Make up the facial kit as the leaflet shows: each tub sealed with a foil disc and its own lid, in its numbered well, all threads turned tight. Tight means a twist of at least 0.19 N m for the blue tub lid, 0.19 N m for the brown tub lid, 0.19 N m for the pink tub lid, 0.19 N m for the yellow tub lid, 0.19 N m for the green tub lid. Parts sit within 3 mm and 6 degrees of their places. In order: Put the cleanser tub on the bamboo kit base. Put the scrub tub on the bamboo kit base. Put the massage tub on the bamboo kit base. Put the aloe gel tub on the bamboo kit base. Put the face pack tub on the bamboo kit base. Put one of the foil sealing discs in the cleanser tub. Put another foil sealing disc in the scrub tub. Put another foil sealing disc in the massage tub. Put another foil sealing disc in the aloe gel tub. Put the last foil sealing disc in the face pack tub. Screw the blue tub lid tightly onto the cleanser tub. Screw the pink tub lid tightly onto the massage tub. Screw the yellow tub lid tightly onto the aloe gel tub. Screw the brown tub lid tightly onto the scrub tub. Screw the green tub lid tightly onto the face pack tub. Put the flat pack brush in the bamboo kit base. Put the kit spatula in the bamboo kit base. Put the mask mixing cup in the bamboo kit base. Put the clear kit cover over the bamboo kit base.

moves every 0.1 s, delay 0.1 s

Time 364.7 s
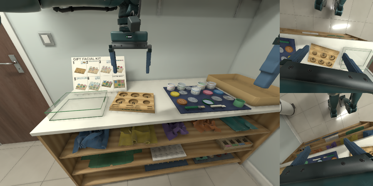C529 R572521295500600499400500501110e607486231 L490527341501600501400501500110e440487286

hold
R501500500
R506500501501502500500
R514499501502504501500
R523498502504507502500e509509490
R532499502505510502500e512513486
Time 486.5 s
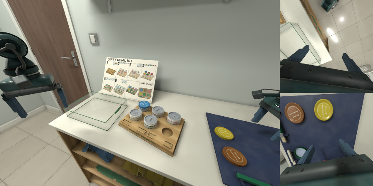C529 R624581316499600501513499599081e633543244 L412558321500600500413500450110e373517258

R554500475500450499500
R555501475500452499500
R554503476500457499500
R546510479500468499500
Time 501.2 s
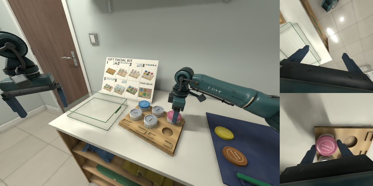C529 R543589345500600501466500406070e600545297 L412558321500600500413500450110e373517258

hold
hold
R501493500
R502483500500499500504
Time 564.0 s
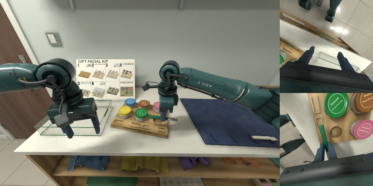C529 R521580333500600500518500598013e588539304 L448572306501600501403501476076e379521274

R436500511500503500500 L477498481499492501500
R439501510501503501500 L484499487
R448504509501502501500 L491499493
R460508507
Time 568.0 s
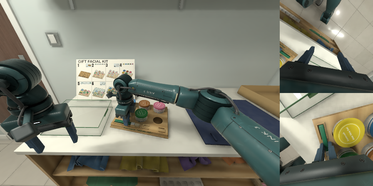C529 R482594339500600500524500597015e551544311 L437571296500600500407500462076e371526262

hold
hold
R500491500
R501479501500500500519
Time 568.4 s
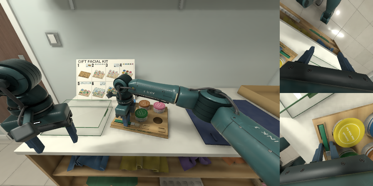C529 R482594339500600500524501597021e551544311 L437571296500600500407500462076e371526262

R506470500
R512469498
R529477496500499500500
R547486494
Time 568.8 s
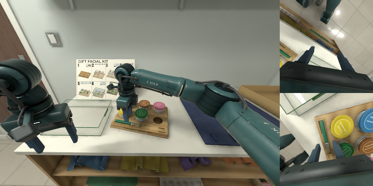C529 R486582338500600500523500597040e553539310 L437571296500600500407500462076e371526262

R561494493500498499500
R566498492500498499500
R569501491500497500500
R570501491499497500500
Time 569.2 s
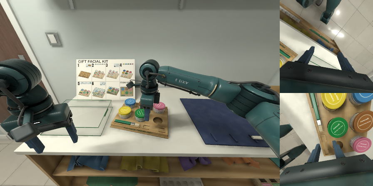C529 R511580335500600501521499598040e575538308 L437571296500600500407500462076e371527262

R569501491499497499500
R569501491499497499500
R569501491500497500500
R569500491500498500500
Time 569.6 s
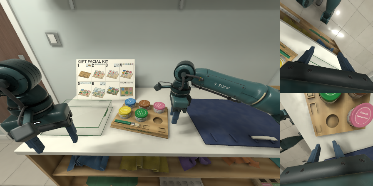C529 R540580331500600500516500599040e600540297 L437571296500600500407500462076e371527262

R568500491499498499500
R568500491499497499500
R569501491500497499500
R568501491500497500500
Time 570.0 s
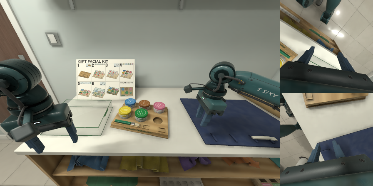C529 R568580328500600500513500599040e618542279 L437571296500600500407500462076e371527262

R569500491499497500500
R568500491499497499500
R567500491500497499500
R568500491
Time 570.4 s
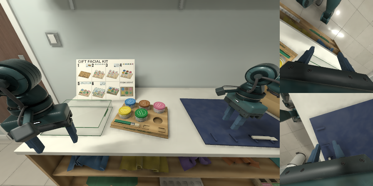C529 R597580324500600500508500600040e628543261 L437571296500600500407500462076e371527262

R567500491500498500500
R564501492500497500500
R555506493
R544512495500499499500
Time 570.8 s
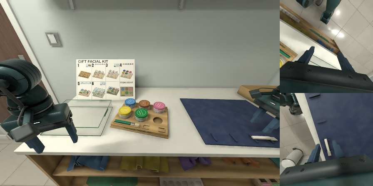C529 R624580320499600500505500600040e632543249 L437571296500600500407500462076e371527262

R528516497
R513517499
R503512500
R500505500
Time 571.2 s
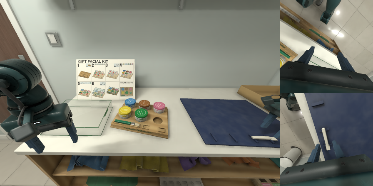C529 R634587319500600500504500600040e632544245 L437571296500600500407500462076e371526262

hold
hold
R500507500
R500514500
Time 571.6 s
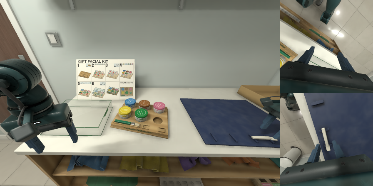C529 R634587319500600500504500600040e632544245 L437571296500600500407500462076e371526262

R500517500
R499515500500501500500
R499513500
R500510500
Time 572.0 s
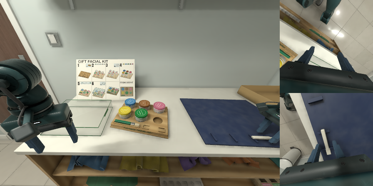C529 R634594319500600500505500600040e633545244 L437571296500600500407500462076e371526262

hold
R500502500
hold
R500500500500500500467
hold
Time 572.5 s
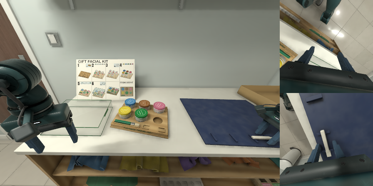C529 R634596319500600500505500600040e633545244 L437571296500600500407500462076e371526262

hold
hold
hold
hold
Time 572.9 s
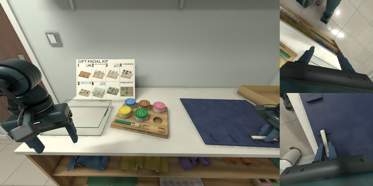C529 R634596319500600500505500600012e633545244 L437571296500600500407500462076e371526262

hold
hold
R500488500500500500504
R497476500
R487466501
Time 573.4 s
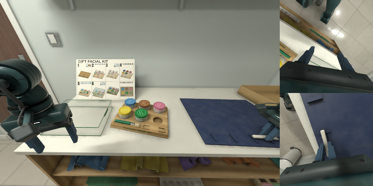C529 R634593319500600500505500600011e632545244 L437571296500600500407500462076e371526262

R475466502500501500500
R458475504500502500500e498494512 Le500500500
R445487506500503500500
R438495506500503500500
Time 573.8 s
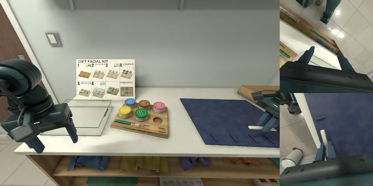C529 R621581320500600500507500600011e632543247 L437571296500600500407500462076e371527262

R437499506499503501500
R435499506499503501500
R435499507500503500500
R436499506500503500500
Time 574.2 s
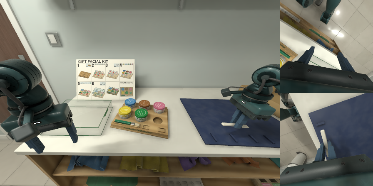C529 R594580323500600500512500599011e629543258 L437571296500600500407500462076e371527262

R437499506500503501500e482496537
R436499507500503501500
R436499507501503501500
R435499506500503501500
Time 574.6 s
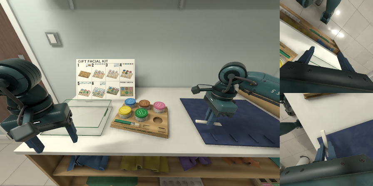C529 R568579326500600500516500599011e622542274 L437570296500600500407500462076e371526262

R436499506500503501500
R436499507500503500500
R436500507501503500500
R439500506501503501500
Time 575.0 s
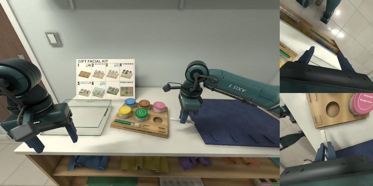C529 R541579328501600499520500598011e607541291 L437570296500600500407500462076e371526262

R444501506500502501500e456493527
R453504505e463495520
R463508504500501500500
R479512502
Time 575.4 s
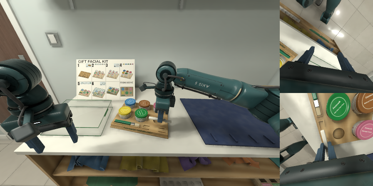C529 R519581330500600499523501597011e589539303 L437571296500600500407500462076e371526262

R492513501
R499509500
R500504500
hold
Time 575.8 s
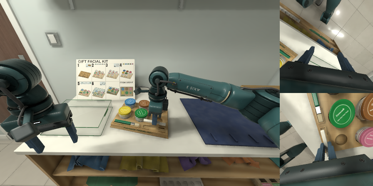C529 R515585331500600500523500597011e584541305 L437571296500600500407500462076e371526262

hold
R500507500497500504500
R499515500493500507500
R499517500491500508500
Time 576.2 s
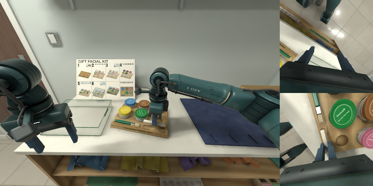C529 R515587331497600497523504597011e585542305 L437571296500600500407500462076e371526262

R498513499493500507500
R499510499
R500507500
R501505501
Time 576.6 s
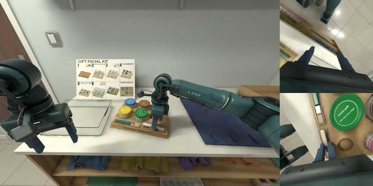C529 R514592330489599489523513596011e587547304 L437571296500600500407500462076e371527262

R501503502502500499500
R502502502505500498500
R503502501508500497500
R503504501507501494500
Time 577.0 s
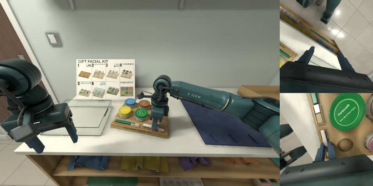C529 R515593331491599493523509597011e587548304 L437571296500600500407500462076e371527262

R502506501506501491500
hold
hold
hold
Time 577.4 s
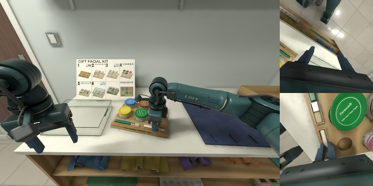C529 R515594331499600500524500597011e585546305 L437571296500600500407500462076e371527262

R500500500
hold
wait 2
R500500500500500500510
R500500500500500500509
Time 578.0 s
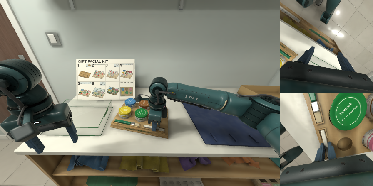C529 R515594331499600500524500597011e585546305 L437571296500600500407500462076e371527262

hold
hold
R500496500
R501485501500500499500
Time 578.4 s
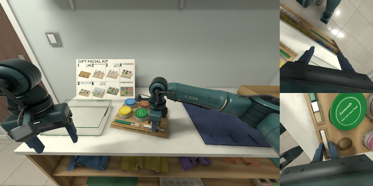C529 R515594331499600500524500597020e585546305 L437571296500600500407500462076e371526262

R504473501500500499540
R513467499500501500540
R528470497500505500540
R548480496500512500533
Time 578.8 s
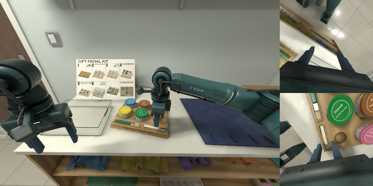C529 R519583331500600500525500597036e587541304 L437571296500600500407500462076e371526262

R562490495500518500500
R568496495500522500500
R568498495500524500500
R567498494499524500500
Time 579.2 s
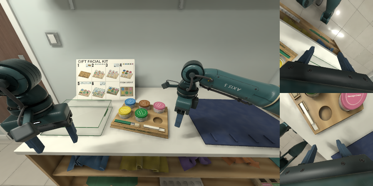C529 R544579329500600501550500587065e605540293 L437571296500600500407500462076e371527262

R568498494499524500500
R568498495500524500500
R567499495500523500500
R568498495500524500500
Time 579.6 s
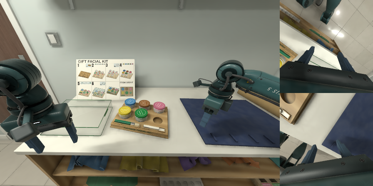C529 R572578326499600500577500564065e621542276 L437571296500600500407500462076e371527262

R567498495500524499500e518498461
R567498495500524499500
R567498495500524500500
R567498495500524500500
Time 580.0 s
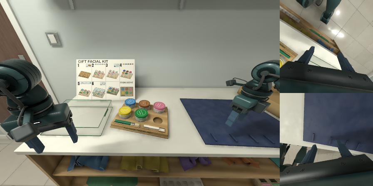C529 R601578324500600500594500534065e629542259 L437571296500600500407500462076e371527262

R567498495500523500500
R567498495499523500500
R568498495499524500500
R567498495500524499500
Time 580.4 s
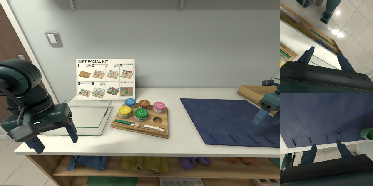C529 R629577322499600500600501500065e631542251 L437571296500600500407500462076e371527262

R567499495500523499500
R566499496500522499500
R561500497500518499500
R552503498501512499500
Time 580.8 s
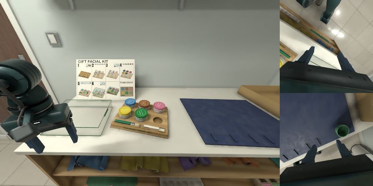C529 R657576320499600500595501468065e631542252 L437571296500600500407500462076e371527262

R539507499501506499500
R522511500500503499500
R509512501
R503508502
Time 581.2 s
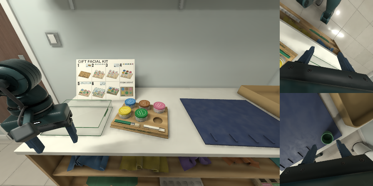C529 R671580318499600500591500459065e629541259 L437571296500600500407500462076e371527262

hold
R499500501
hold
hold
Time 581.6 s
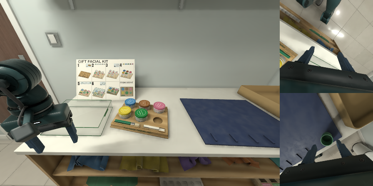C529 R671581319500600500591500459065e629541259 L437571296500600500407500462076e371527262

R501509501
R502519501
R502523501
R502520500
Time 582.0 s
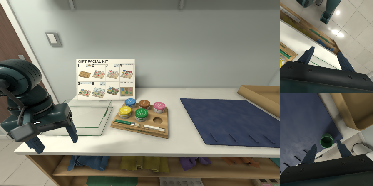C529 R672586319500600500591500459065e629543259 L437571296500600500407500462076e371527262

R500516500
R500512500e502500496
R500507500
hold
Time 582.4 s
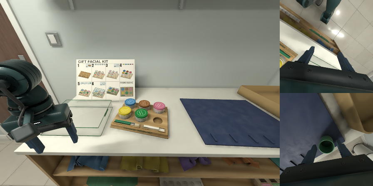C529 R672593319500600500591500460065e629545258 L437571296500600500407500462076e371527262

R500501500
R500500500500500500476
hold
hold
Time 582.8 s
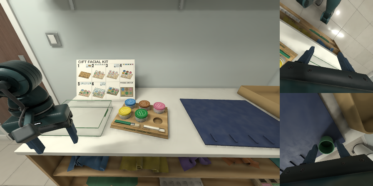C529 R672593319500600500591500459054e629545258 L437571296500600500407500462076e371527262

hold
hold
hold
R500500500500500500493
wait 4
R500487500
R498474500500499500500
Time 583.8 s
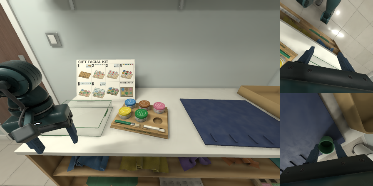C529 R672593319500600500591500459047e629545257 L437571296500600500407500462076e371527262

R487464502500496500500
R474463504500493500500
R458472507500488500500
R445485509500483500500
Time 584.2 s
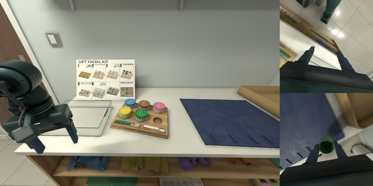C529 R667580320500600500593500464047e630542257 L437571296500600500407500462076e371527262

R436495510500480500500
R433498510499479501500
R434500511499479501500
R433500512500478501500
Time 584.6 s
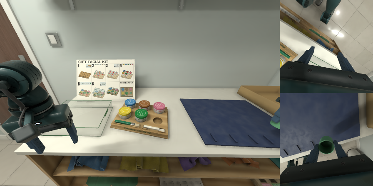C529 R642576324501600500600499490047e631542253 L437571296500600500407500462076e371527262

R433500511500478501500e495498513
R433500511500479501500e493496520
R433500512500479500500
R433500512500479500500
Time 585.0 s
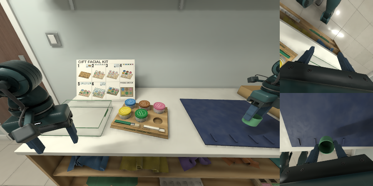C529 R615575329500600500598500521047e629541258 L437571296500600500407500462076e371527262

R434499511499479501500
R434499511499478501500
R434499512500478500500
R434499511501479500500
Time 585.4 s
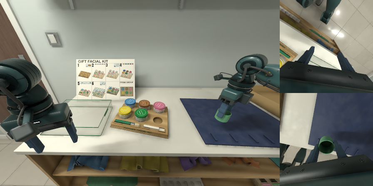C529 R587575333500600499587500550047e623541272 L437570296500600500407500462076e371526262

R434499511500479500500e471493537
R434499511500479501500e467486536
R435499511500479500500e464485534
R435499511500479500500
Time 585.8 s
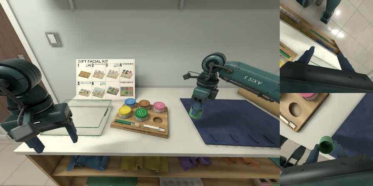C529 R559574338500600500567500574047e611538287 L437570296500600500407500462076e371526262

R436499511500481500500
R440501510500484501500
R451504508501490501500
R462508507501495501500
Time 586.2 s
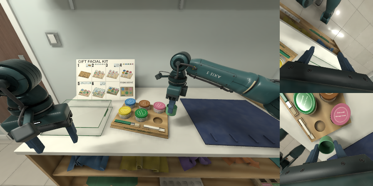C529 R533574342500600499545500589047e592535301 L437571296500600500407500462076e371527262

R478512504500498500500
R491514502500499500500
R498510501
hold
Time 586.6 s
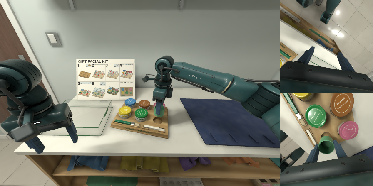C529 R522579344500600500540500592047e584536305 L437571296500600500407500462076e371527262

hold
hold
R500509500503500501500
R500517500505500502500
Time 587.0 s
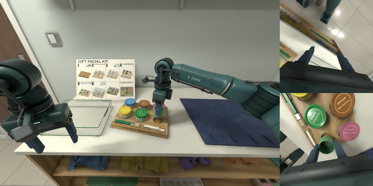C529 R522580344500600500540500592047e584537305 L437571296500600500407500462076e371527262

R501520500505500502500
R501515500504500501500
R500511500
R500507500501500500500
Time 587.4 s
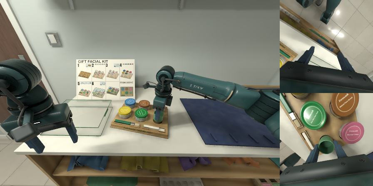C529 R522587344498600507540494591047e588541304 L437571296500600500407500462076e371527262

R500505500
R501504499
R501503499
R500503499
